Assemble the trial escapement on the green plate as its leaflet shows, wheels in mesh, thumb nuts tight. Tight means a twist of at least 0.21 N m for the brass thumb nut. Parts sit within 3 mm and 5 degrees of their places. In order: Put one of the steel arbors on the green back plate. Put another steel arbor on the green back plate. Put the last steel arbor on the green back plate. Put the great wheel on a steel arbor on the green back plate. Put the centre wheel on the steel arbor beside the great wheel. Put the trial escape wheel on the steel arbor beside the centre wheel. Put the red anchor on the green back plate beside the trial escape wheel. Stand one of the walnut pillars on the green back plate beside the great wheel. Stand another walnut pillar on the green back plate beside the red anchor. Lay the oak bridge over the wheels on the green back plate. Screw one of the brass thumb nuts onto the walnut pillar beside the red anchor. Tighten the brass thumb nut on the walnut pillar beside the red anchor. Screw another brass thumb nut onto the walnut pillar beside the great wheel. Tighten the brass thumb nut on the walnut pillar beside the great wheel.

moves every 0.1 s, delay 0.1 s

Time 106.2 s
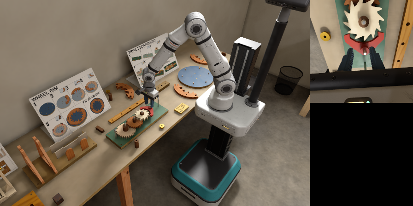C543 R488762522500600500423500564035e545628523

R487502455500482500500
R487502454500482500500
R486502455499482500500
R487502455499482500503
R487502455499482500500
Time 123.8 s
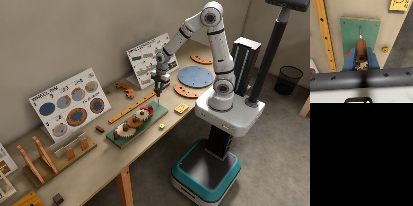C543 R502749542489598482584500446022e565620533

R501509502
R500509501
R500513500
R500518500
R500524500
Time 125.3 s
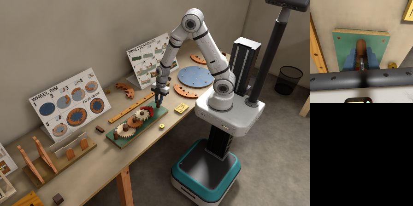C543 R503774543488598482584500446021e544631541

hold
R500501500500500500514
hold
hold
hold
R500499500
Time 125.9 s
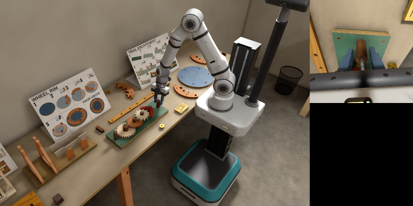C543 R503774543488598482584500446035e544631541

hold
hold
hold
R500493500
R500485500
R501472500
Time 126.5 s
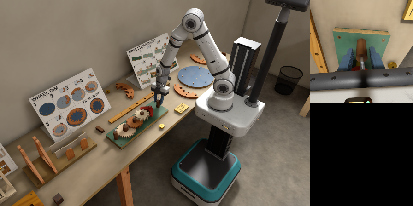C543 R503772543488598482584500446035e545630540

R500464500
R499464501501500499500
R495471501501500499503
R484485502502502498500
R472498504503503498504
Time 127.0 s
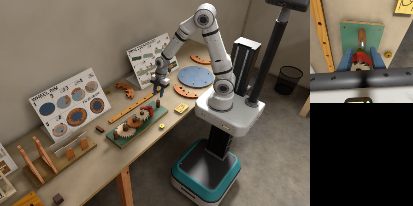C543 R501757543489598483584500446038e558623535

R459509506504505496500
R450514507506506496505
R446516507506506495500
R447516507506506495504
R451518507506507496500
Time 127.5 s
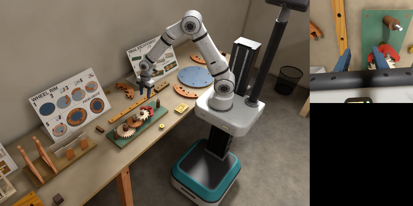C543 R478762546495600493579499438051e542631536

R456520506505507497500
R469523504504505498500
R482525503502504499500
R493520502501503500500
R498513501
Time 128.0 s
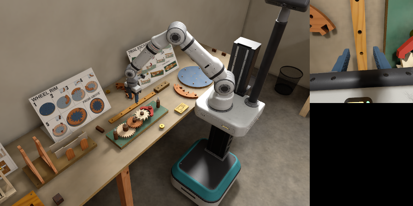C543 R461774548500600500572500431051e525646536

hold
hold
hold
R500500500
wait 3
R500500500
hold
hold
R500507500500500500497
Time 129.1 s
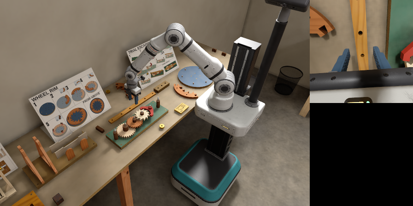C543 R461776548500600500572500430051e523648537

R500515500500500500492
R500523499
R500526499
R500521499
R500514500
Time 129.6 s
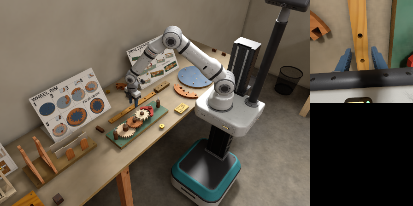C543 R461784548500600500572500430043e519653537

R500506500
hold
hold
R500499500500501500460
R500500500500501500460
R500500500500500500460
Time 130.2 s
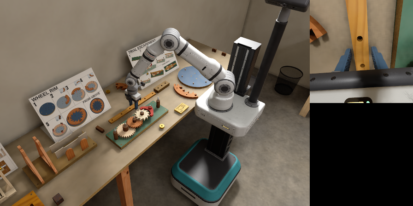C543 R461788548500600500572500430043e517655537

R500500500500500499466
hold
R500500500500500500500
hold
hold
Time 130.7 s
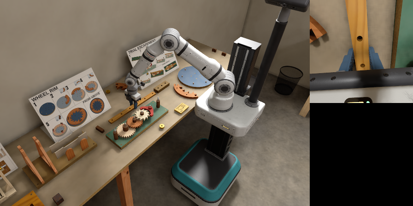C543 R461788548500600500571500430031e517655537

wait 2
R500493500
R500485500
R501470499
R502459497
R504452488
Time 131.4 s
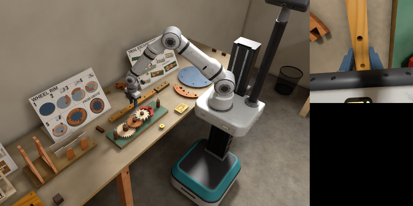C543 R461782548500600500571500430031e520651537

R506455476
R510464463500499500500
R512473454
R513479449500499500500
R513481449500498499500
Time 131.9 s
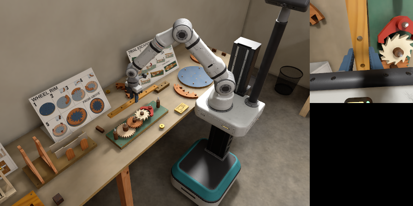C543 R465762534500600500572500430031e532638528

R512483454
R511487461499499500500
R508494470
R505501478
R503506488
